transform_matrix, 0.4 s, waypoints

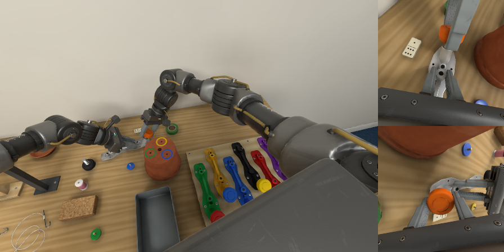R 622 -62 31, -6 57 -82, -25 78 57, 47. L 615 11 9, 5 -64 -77, -100 -9 1, 20. Base. Camera 120 -34 625, 59 -29 -76, -44 -90 0
right matrix: -0.966 -0.252 -0.056 0.622 -0.237 0.784 0.574 -0.062 -0.101 0.568 -0.817 0.031; gripper: 0.047
left matrix: 0.073 -0.996 0.050 0.615 -0.767 -0.088 -0.635 0.011 0.637 0.008 -0.771 0.009; gripper: 0.020
base: 0.000 0.000 0.000

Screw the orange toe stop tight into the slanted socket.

right matrix: -0.972 -0.230 -0.057 0.623 -0.221 0.790 0.572 -0.063 -0.087 0.568 -0.819 0.030; gripper: 0.064
left matrix: 0.073 -0.996 0.058 0.614 -0.764 -0.093 -0.638 0.010 0.641 0.002 -0.768 0.007; gripper: 0.009
